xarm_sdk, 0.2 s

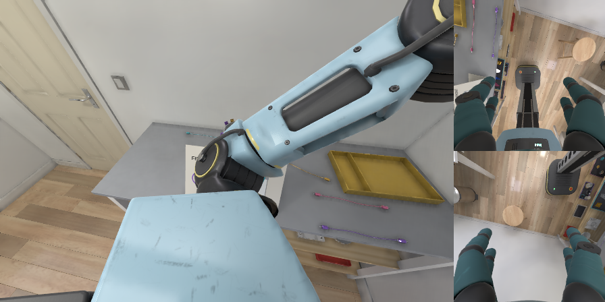R 329 -489 512, 0 0 -100, 0 100 0, 112, tips 19 -66 131, 19 66 131, -19 66 131, -19 -66 131. L 464 -11 486, -1 -1 -100, -1 -100 1, 105, tips 19 60 131, 19 -61 131, -19 -61 131, -19 61 131. Base. Head 86 46. Camera 59 76 670, 5 69 -72, 100 -7 0
right.set_servo_cartesian([329.0, -489.2, 512.5, 179.8, -0.1, 180.0])
right.set_gripper_position(850)
right.move_thumb(18.6, -65.8, 131.2)
right.move_index(18.6, 65.7, 131.2)
right.move_middle(-18.6, 65.7, 131.2)
right.move_ring(-18.6, -65.7, 131.2)
left.set_servo_cartesian([464.0, -11.4, 485.7, 179.2, 0.3, -0.5])
left.set_gripper_position(800)
left.move_thumb(18.6, 60.3, 131.4)
left.move_index(18.6, -61.0, 131.5)
left.move_middle(-18.6, -61.1, 131.4)
left.move_ring(-18.6, 61.1, 131.4)
base.move(0.0, 0.0, 0.0)
head.move(85.9, 46.2)

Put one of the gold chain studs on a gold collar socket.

right.set_servo_cartesian([329.1, -488.4, 512.7, 180.0, -0.1, 180.0])
left.set_servo_cartesian([456.2, 30.8, 460.3, 173.9, 2.6, -3.1])
left.set_gripper_position(649)
left.move_thumb(18.6, 49.3, 131.4)
left.move_index(18.6, -50.1, 131.4)
left.move_middle(-18.6, -50.1, 131.4)
left.move_ring(-18.6, 50.1, 131.4)
head.move(85.8, 46.2)
